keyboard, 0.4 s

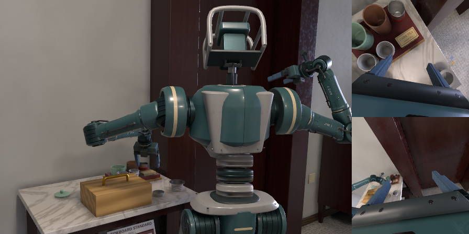R 466 45 1532, -61 35 72, 78 10 62, 110. L -129 474 1615, 8 92 39, 98 0 -20, 91. Base. Camera 582, 0 14 99, 100 -2 0

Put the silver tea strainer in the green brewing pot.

L> d82 f14 s40 i1 e3
